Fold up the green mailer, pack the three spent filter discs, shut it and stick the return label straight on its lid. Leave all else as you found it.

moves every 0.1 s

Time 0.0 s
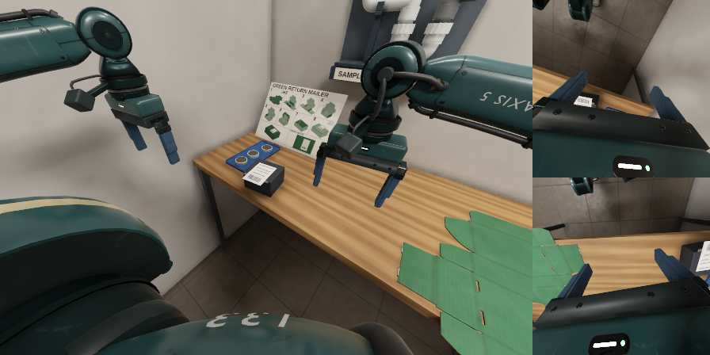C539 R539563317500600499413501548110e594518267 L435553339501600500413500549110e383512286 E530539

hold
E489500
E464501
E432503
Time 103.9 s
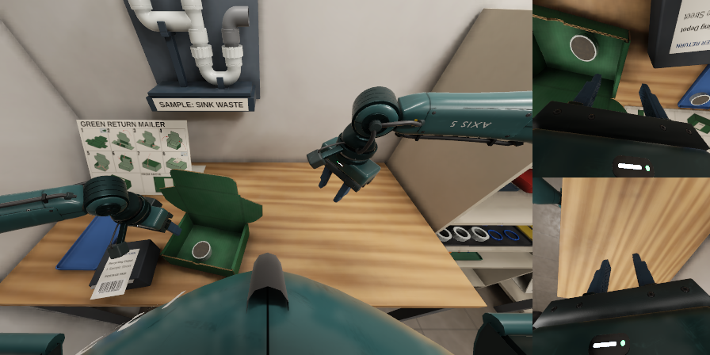C545 R538585323496600509443491581040e609521290 L423617316505597522402500520068e367539256 E500545

L451502524
L453505525500499501500
L454507526
L454508527
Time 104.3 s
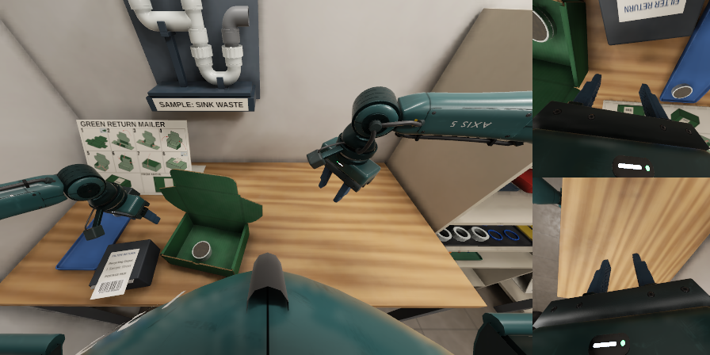C545 R538585323496600509443491581040e610521290 L403619327504598522402500519068e366539252 E500545

L454510527
L454512527500499500503
L455513527e505501518
L455514527
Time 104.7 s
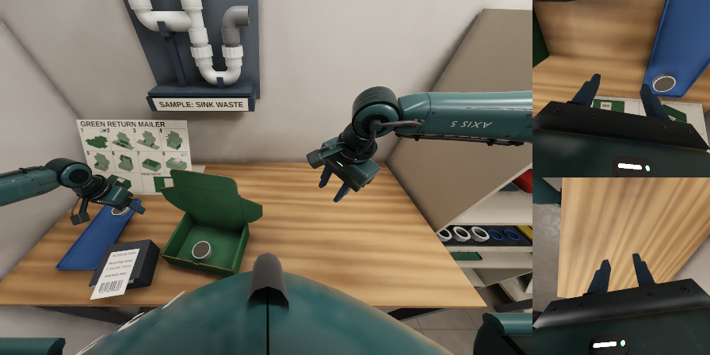C545 R538585323496600509443491581040e610521290 L384623338504598521402501518071e368540258 E500545

L455515526
L455518524
L456520523501499501500
L458521520
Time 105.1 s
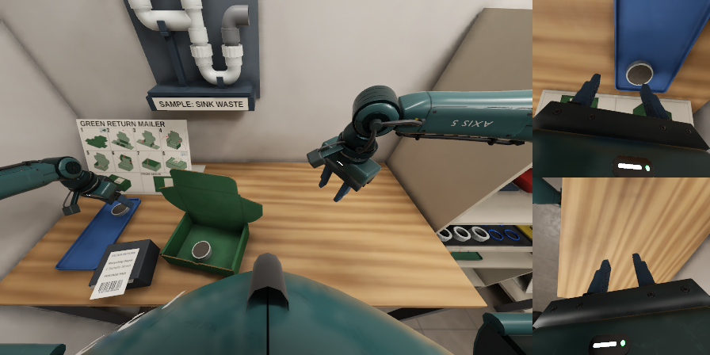C545 R538585323496600509443491581040e610521290 L365630348504598522402500518071e372544269 E500545

L473514512
L489506504
hold
hold
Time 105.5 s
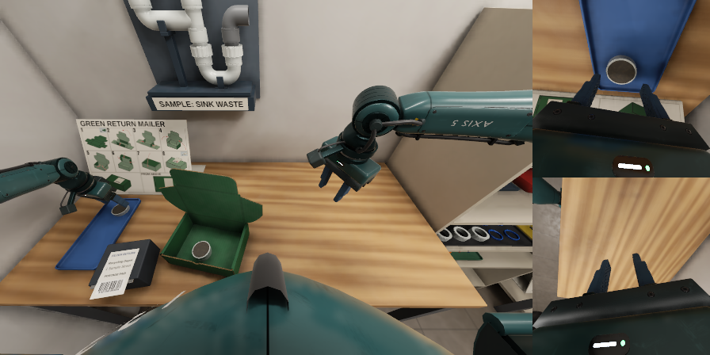C545 R538585323496600509443491581040e609521290 L357634351504597522402500517071e376549274 E500545

L500504498
L500509496
L500512496
L500512498
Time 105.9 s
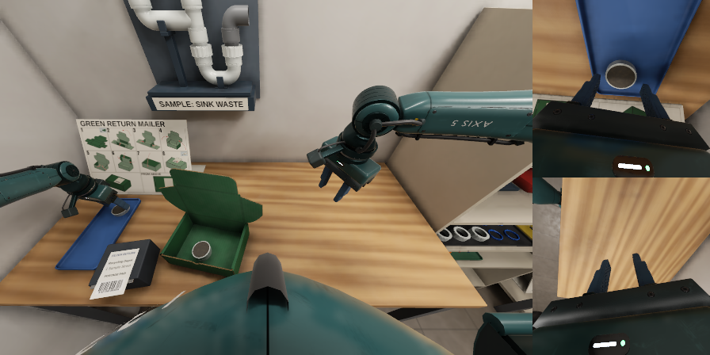C545 R538585323496600509443491581040e610521290 L357637350503597522402499517071e376550273 E500545

L500511499
L500510499
L500506500
L500502500
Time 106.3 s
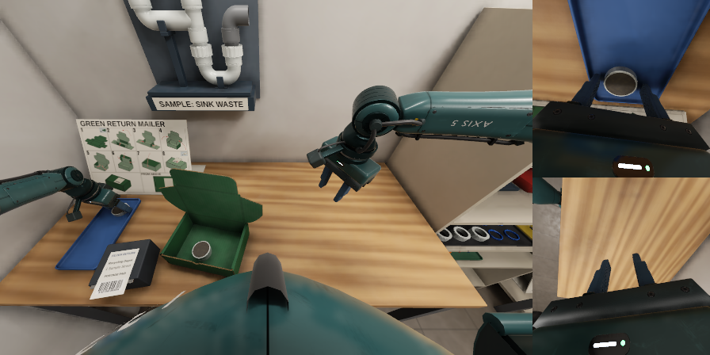C545 R538585323496600509443491581040e610521290 L358641350503597522402500517071e377552274 E500545

hold
L500500499500500500495
L500500500
L500500500500500500495
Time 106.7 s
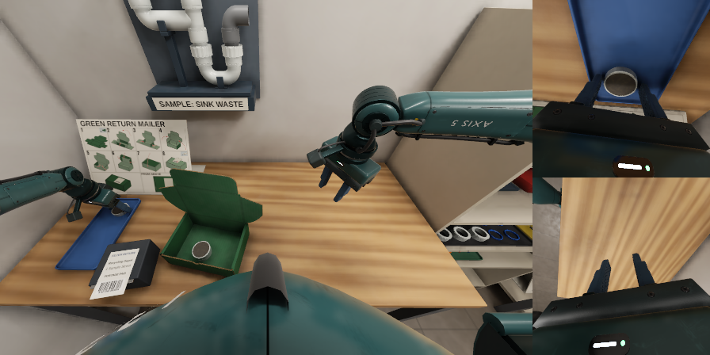C545 R538585323496600509443491581040e610521290 L358641350503597522402500517066e377552274 E500545

hold
L500500500500500500495
hold
L500500500500500500495
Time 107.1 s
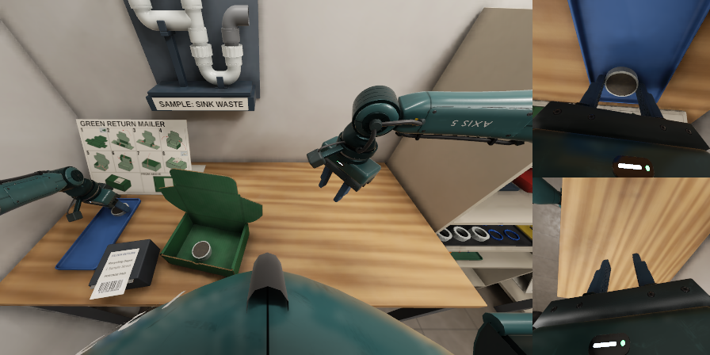C545 R538585323496600509443491581040e609521290 L358641350503597522402500517056e377552274 E500545

hold
L500499500500500500495
L500494500
L501488500e496491498
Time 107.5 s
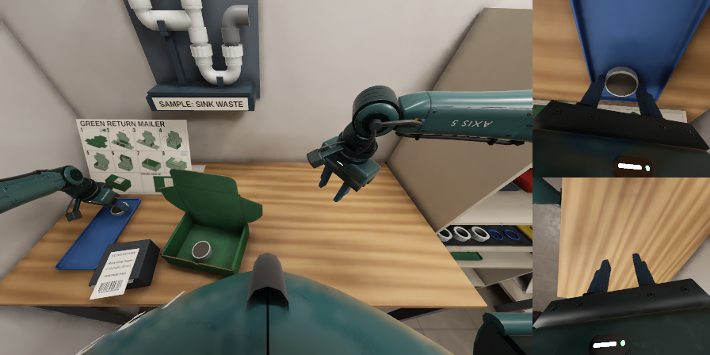C545 R538585323496600509443491581040e610521290 L358640350503597522402499517055e377551274 E500545

L501485500e496487497
L504484498e494487494
L518484490
L534484480
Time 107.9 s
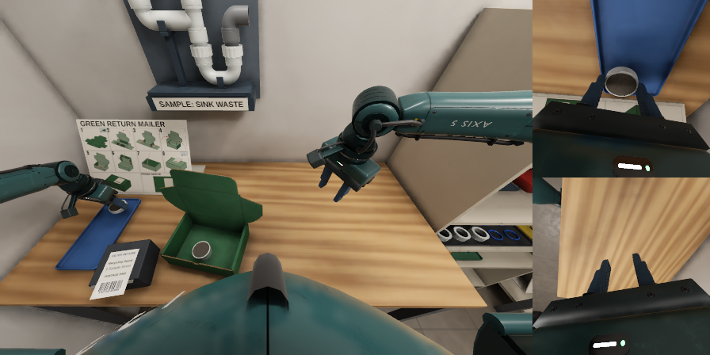C545 R538585323496600509443491581040e610521290 L363633347503597522402499517055e373546270 E500545

L543483475
L545484475499501499500
L546485476499501499500
L546486476
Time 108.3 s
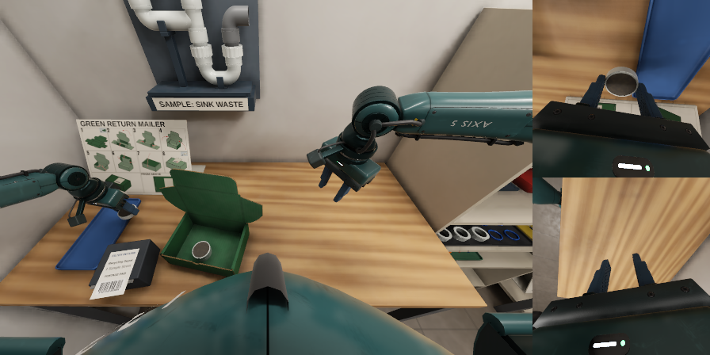C545 R538585323496600509443491581040e610521290 L382626337503597522402499518055e368540258 E500545

L546486476
L546487477500501499500
L547489477
L548490478499501500500
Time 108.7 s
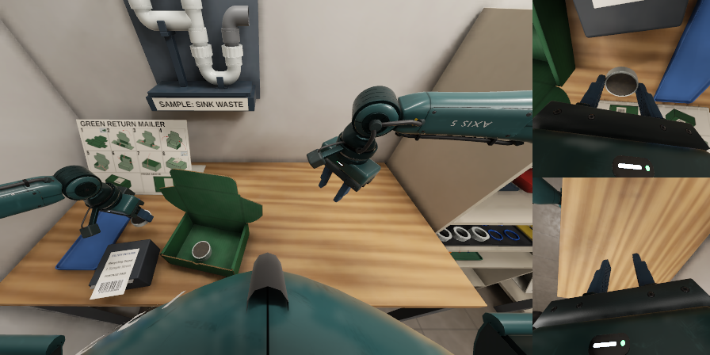C545 R538585323496600509443491581040e609521290 L401621327504597523402500519055e366539253 E500545

L548492479499501500500
L549493480e503497513
L549495482
L549496483500501500500
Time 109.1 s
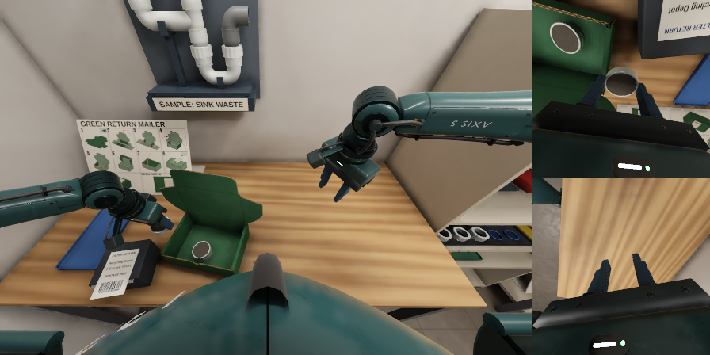C545 R538585323496600509443491581040e609521290 L422618319504597522402499520055e367539257 E500545

L550499483
L551500485
L551501486
L547501488500501500500e523504540
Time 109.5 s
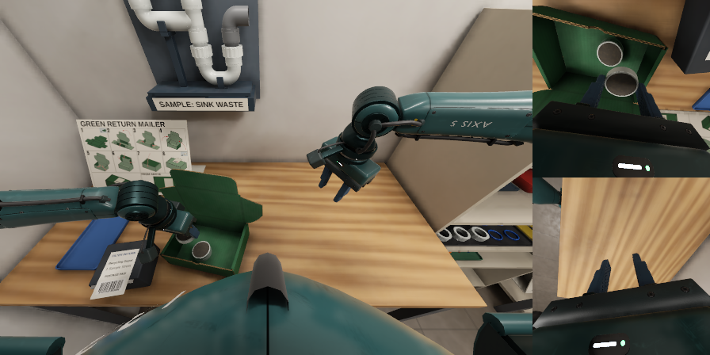C545 R538585323496600509443491581040e609521290 L443618313504597522402500521055e373541271 E500545

L530501493
L511500497
hold
L499500500
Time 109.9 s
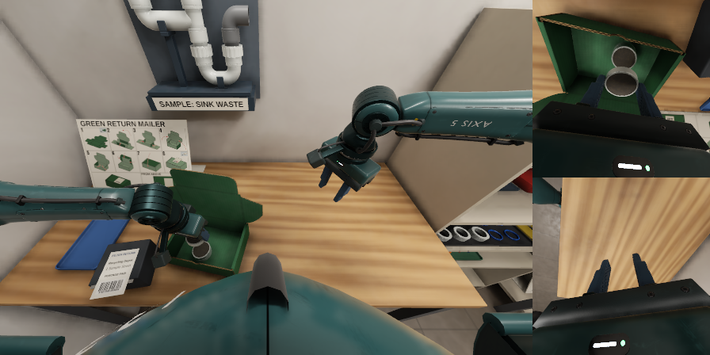C545 R538585323496600509443491581040e610521290 L449618311504597522402500521055e378541278 E500545

hold
hold
L499515498500499500500
L498529496500498500500
L498534495
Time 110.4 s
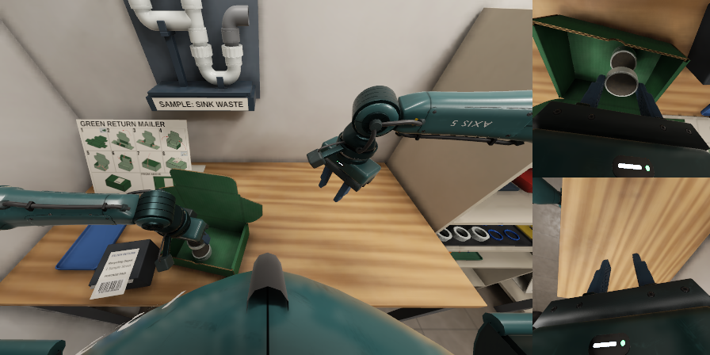C545 R538585323496600509443491581040e609521290 L448624311504598522402500520055e378544279 E500545

L499530497500499500500
L500522497
L500514499500499500510
L499506500500500500509
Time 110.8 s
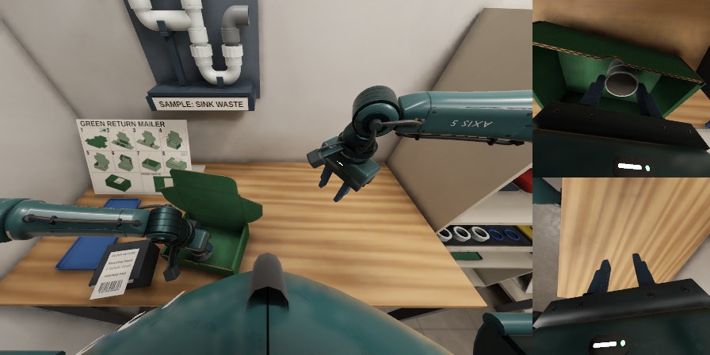C545 R538585323496600509443491581040e609521290 L448634310504598522402500519056e380549279 E500545

hold
L500500500
L501498500
L501486500e498491500
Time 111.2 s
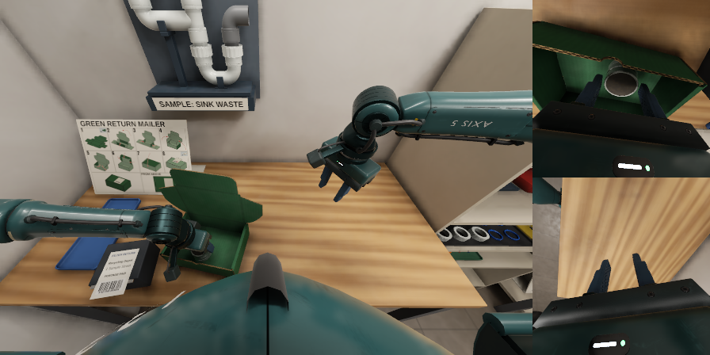C545 R538585323496600509443491581040e610521290 L448634310504598522402500519064e380550279 E500545

L500472500e495484497
L500465500e492483494
R498500500500502501500 L500465500500499499500e495484494
R486501503498507502500 L499469503497493498500
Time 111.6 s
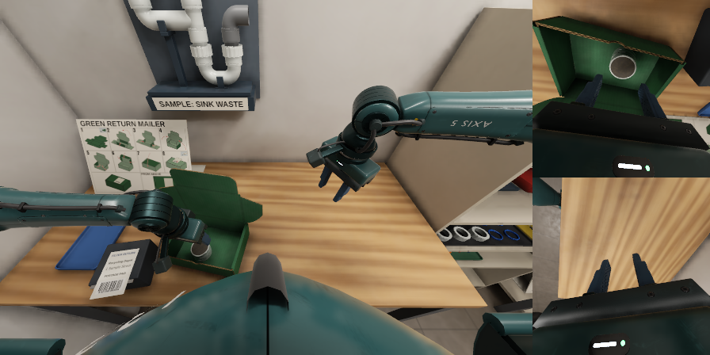C545 R538585324496600509445490583040e609521290 L448619310504597522402500518064e377543278 E500545

R473502507497513504503 L498474505494486496497
R466503509497517505500 L495479504492483495500
R466503509497518505500 L492481501492483495500
R466503508497518505500 L490483497492483495500
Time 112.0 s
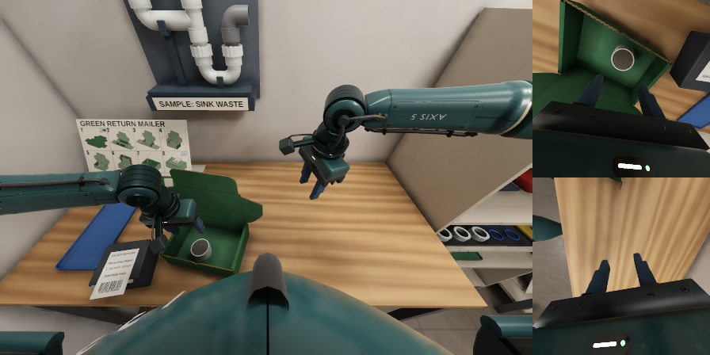C545 R524586327491599505467492594043e600521297 L446610311507599512401508493061e375539274 E500545

R466503508497518505500e475498516 L487485495492483495500
R466503508497517505500 L483487493492483495500
R466502509497517505500 L480488490492484494497
R466503508496517505503 L479490488493484494500
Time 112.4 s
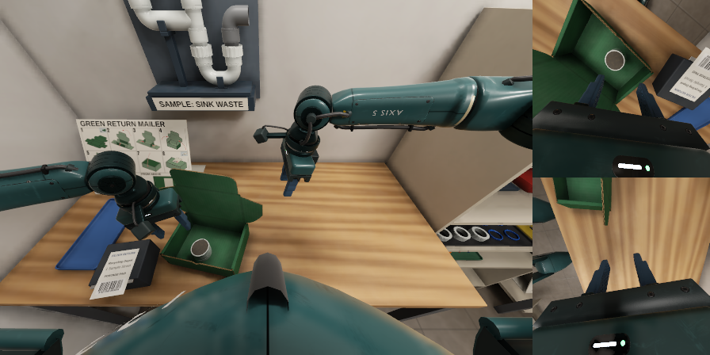C545 R509587330486599504493495600043e589521304 L438605307514599503406514468058e370537265 E500545

R466502509497517505500 L477492487493483495500
R466502509497518505500 L476494487492483496500
R469502508497517505500 L476494489492483495500
R480502505498510503500 L476494490492483495500
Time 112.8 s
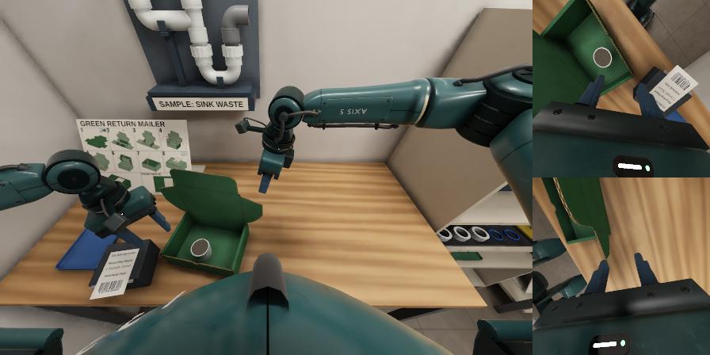C545 R496588333480598503517500599046e579523308 L428602302521598497419516444058e366537251 E500545

L476494491492484495497
L478494493492484495500
L480494497492483495500
L483494501492483495500
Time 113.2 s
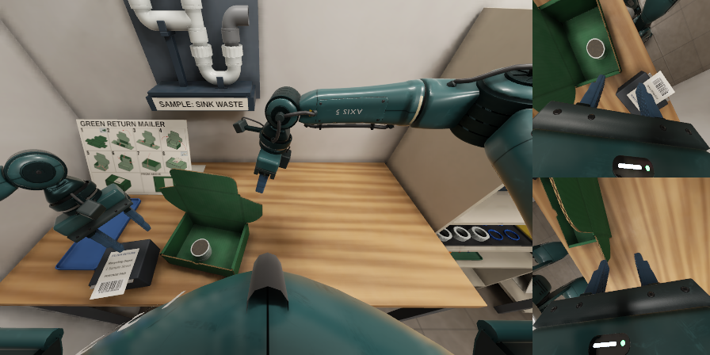C545 R495588334480598503518500598046e577523309 L419599300530595492436514424055e364537240 E500545

L486492506492483495500
L491490514492484495500
L496487523492484495497
L504484534493484495500
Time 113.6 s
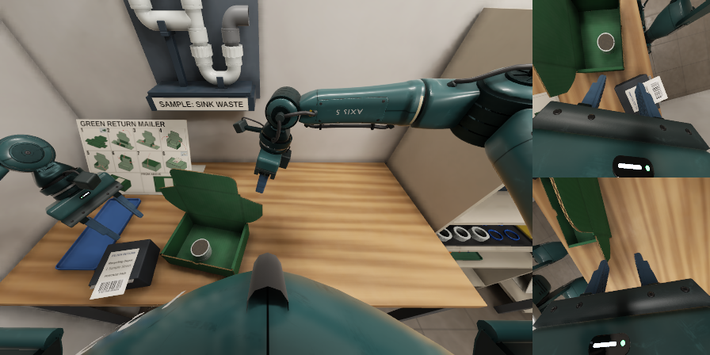C545 R495588334480598503518500598046e577523309 L416595307540591489457508410052e365537242 E500545

L511482542493484496500
Re500500500 L517481546494486496500e510492544
L521481548495489497500
L523480549496491498500
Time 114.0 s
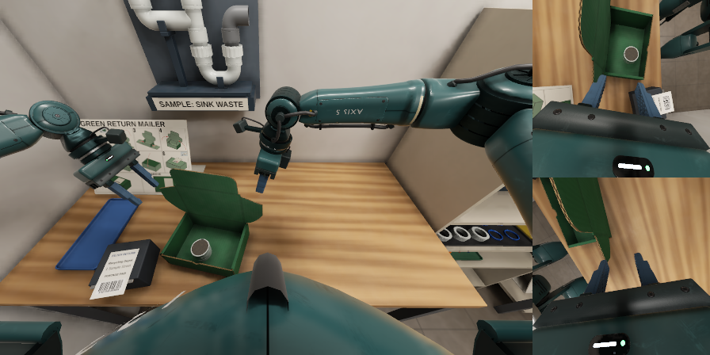C545 R495589334480598503518500598046e577523309 L423586327547588490475502403052e368534260 E500545

L523482544497492498497
L515489528498495498497
L505496510500498499500
hold
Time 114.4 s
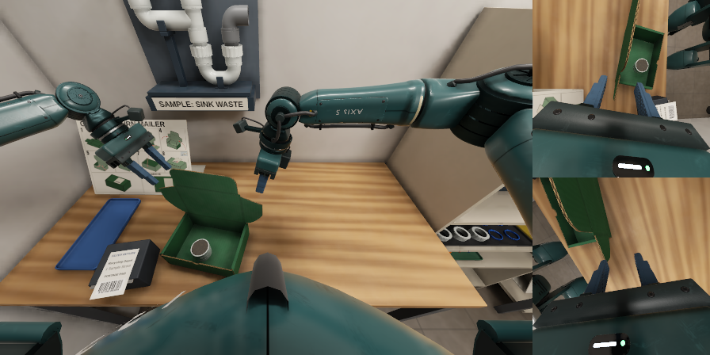C545 R495589334480598503518500598046e577523309 L428583336549587490481500402049e373533271 E500545

hold
hold
hold
R499509501 L507512498500500499494
R498519502500500499500 L515523497499500497488
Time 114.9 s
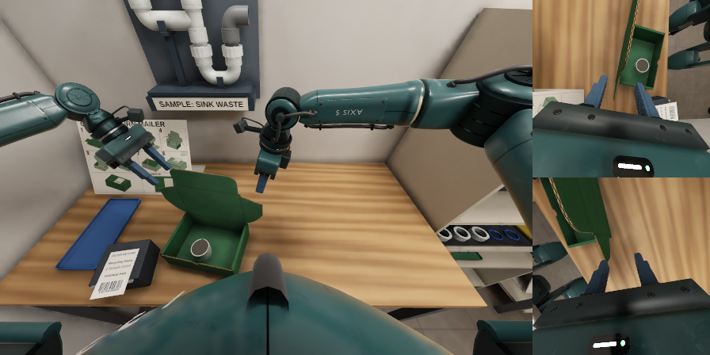C545 R495590334480598503518500598046e577524309 L429584336549586491481500402044e373534271 E500545

R497525503 L518529497499500496500
R497524503500501499500 L518528497499500496493
R497523503500501498500 L518527496499501496500e503506506
R497521502500500498500 L517525496499501496500
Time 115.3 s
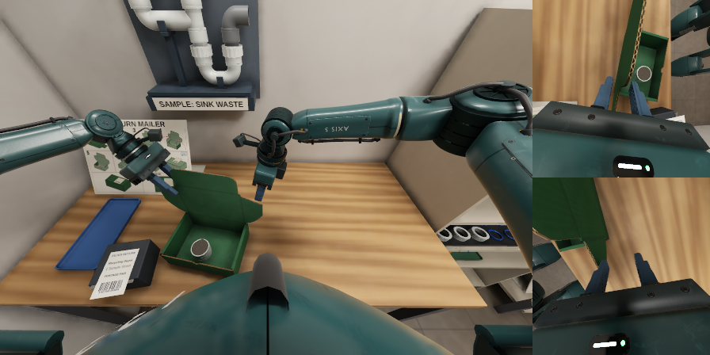C545 R494599335481598503518500598046e574529311 L436595335554584489481500402030e375537274 E500545

R498514502 L511516498500500498500
hold
L500500500
L499500500500500500470
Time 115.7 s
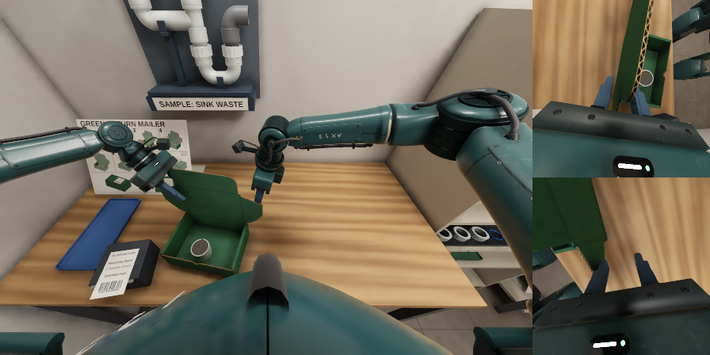C545 R493604335483598503518500598046e572531311 L440600334556582489480500402030e375539275 E500545

hold
hold
hold
hold
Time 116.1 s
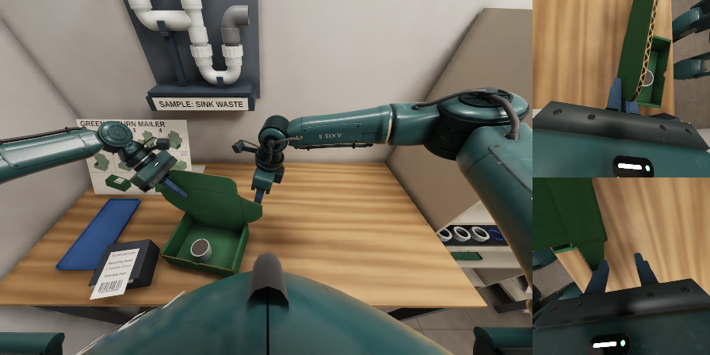C545 R493603335483598503518500598046e572531311 L439600334556582489480500402003e375539275 E500545

hold
L500501500
L500505500
R500500498500500501500 L500509500
R497502489501500504500 L500510500
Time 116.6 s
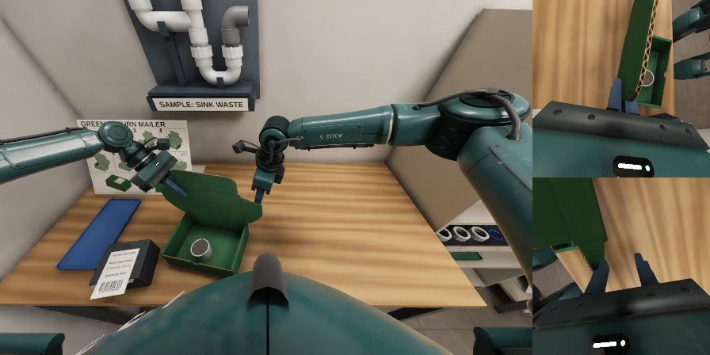C545 R493603335482598504518500598046e573531312 L439600335556582489480500402003e375539275 E500545

R492504481501500508500
R488504479502500512500e516505496
R484504481502500515500e515506496
R480504485503500516500e512511497
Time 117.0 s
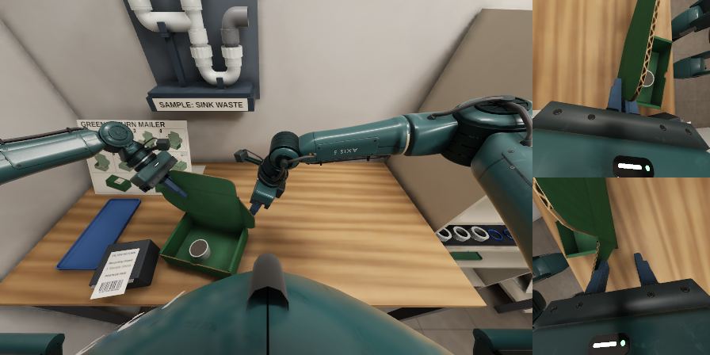C545 R488605326464593507518500598045e579533310 L439600335556582488479500402003e375539276 E500545

R479504489503500516500 Le500502500
R478504494503500517500
R478505498502499517486
R478503502502499515500e503517498
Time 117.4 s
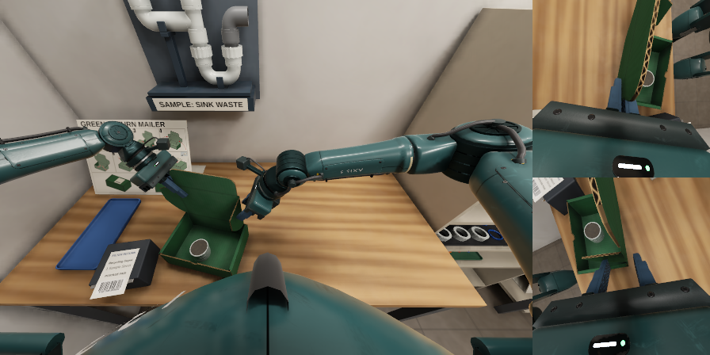C545 R480606323443582510518500598037e583541309 L439600335556582489480500402003e375539275 E500545

R481502506502500513474e500513499
R486501507502500509500e500511499
R491501507501500505476e498508500
R495501506500500503500e499503500
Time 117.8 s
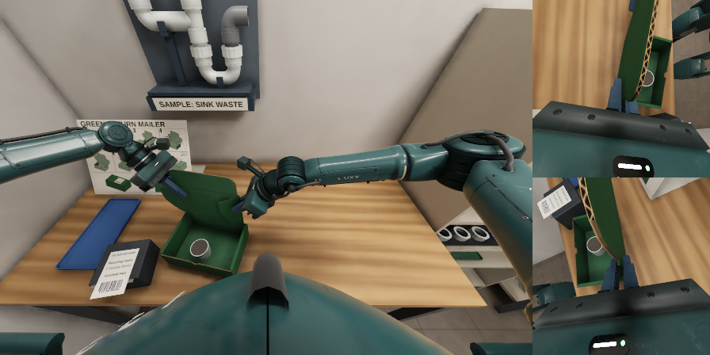C545 R475606326435575512518500598006e583545308 L439600335556582489480500402003e375539275 E500545

R498501504
R498501504
hold
hold
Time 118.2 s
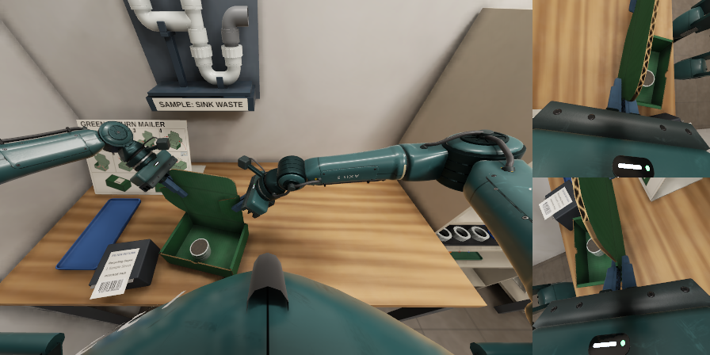C545 R475607326434574511517501598005e583545308 L439600335556582489480500402003e375539275 E500545

R498501502
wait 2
R498505502 L500506499
R498509502 L500502499499499500527
L500501499
R500510502 L500500501500500500500
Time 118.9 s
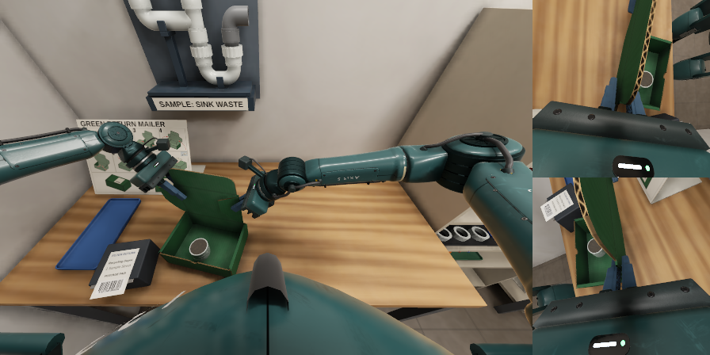C545 R475607326432573511517500599005e584546308 L439600334556582489481499402017e375539275 E500545

L500500501
L500500501
hold
L497498502500500501503
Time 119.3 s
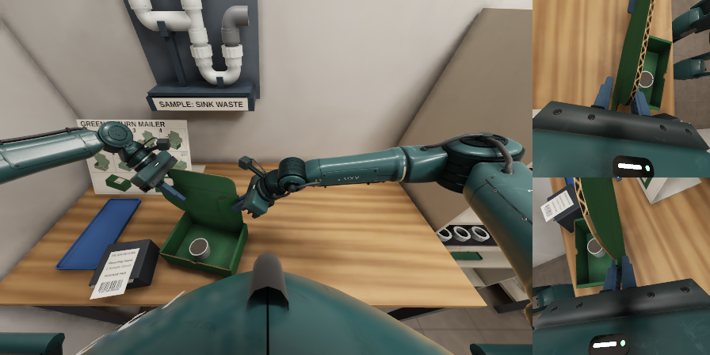C545 R475607327432573512517500599005e584546308 L439600334556582489480500402030e375539275 E500545

L487488504501500505500
L476478506502500509503
R501510501500501497500 L471473509503500511500
L472475512502500513505
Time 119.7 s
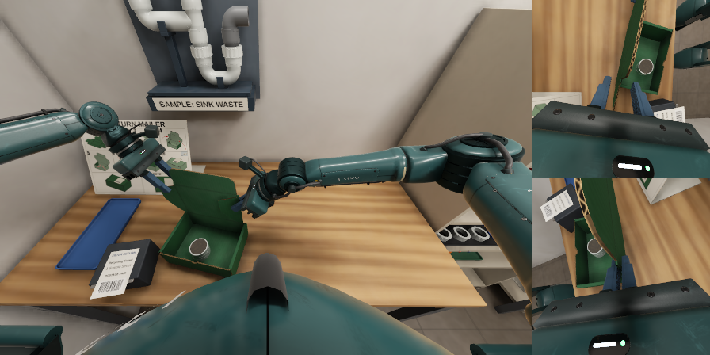C545 R475607327432573512517500599005e584546308 L430591337545589492481501402040e374535273 E500545

L479484519502500514500
L486493525503500514505
L490499529503500515500
L492500528502500514500
